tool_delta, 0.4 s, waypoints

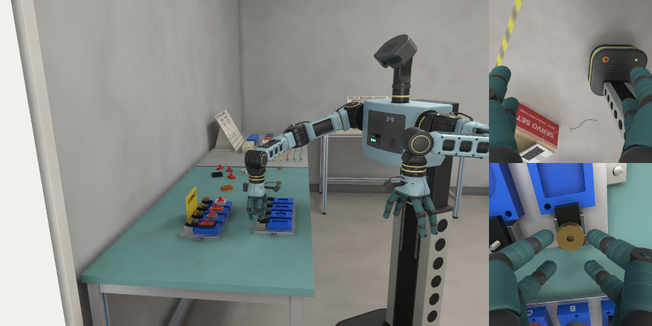R 36 560 1370, 1 100 0, -30 0 -96, 31, tips 19 -24 131, 19 24 131, -19 23 131, -19 -23 131. L 434 422 955, 0 100 0, -37 0 93, 112, tips 19 66 131, 19 -66 131, -19 -66 131, -19 66 131. Base. Camera 621, -1 25 97, 100 3 0

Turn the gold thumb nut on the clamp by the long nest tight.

R511517500500500368500t500500500i500499500m500500500r500501500 L500500500500500500500 B500500500
